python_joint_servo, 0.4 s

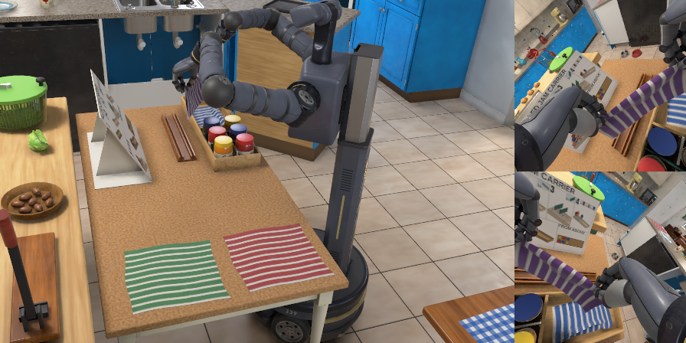R joints 110 27 -83 107 77 -85 75, 508 -11 260, 0 8 -100, 99 15 1, 0, tips 15 43 123, 21 55 125, 4 53 124, -12 50 122, -27 51 109. L joints 125 53 -98 120 84 -79 70, 492 172 257, 1 -8 -100, -100 -1 -1, 0, tips 16 -46 121, 21 -58 125, 4 -55 124, -13 -52 122, -28 -54 109. Torso joints 585. Base. Camera -305 1835 1035, 25 -82 -52, -94 -32 5
right.servo_j([1.920, 0.470, -1.441, 1.871, 1.348, -1.490, 1.303])
right.gripper.move(0.000)
right.move_thumb(0.015, 0.043, 0.123)
right.move_index(0.021, 0.055, 0.125)
right.move_middle(0.004, 0.053, 0.124)
right.move_ring(-0.012, 0.050, 0.122)
right.move_little(-0.027, 0.051, 0.109)
left.servo_j([2.176, 0.923, -1.719, 2.087, 1.475, -1.371, 1.228])
left.gripper.move(0.000)
left.move_thumb(0.016, -0.046, 0.121)
left.move_index(0.021, -0.058, 0.125)
left.move_middle(0.004, -0.055, 0.124)
left.move_ring(-0.013, -0.052, 0.122)
left.move_little(-0.028, -0.054, 0.109)
torso.move(0.585)
base.move(0.000, 0.000, 0.000)

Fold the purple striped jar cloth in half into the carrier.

right.servo_j([1.920, 0.461, -1.442, 1.867, 1.346, -1.492, 1.307])
right.move_thumb(0.017, 0.055, 0.118)
right.move_index(0.020, 0.047, 0.122)
right.move_middle(0.004, 0.051, 0.123)
left.servo_j([2.175, 0.931, -1.719, 2.088, 1.474, -1.369, 1.222])
left.move_thumb(0.017, -0.053, 0.118)
left.move_index(0.021, -0.049, 0.122)
left.move_middle(0.004, -0.053, 0.123)
left.move_ring(-0.013, -0.051, 0.122)
base.move(0.000, 0.000, -0.044)
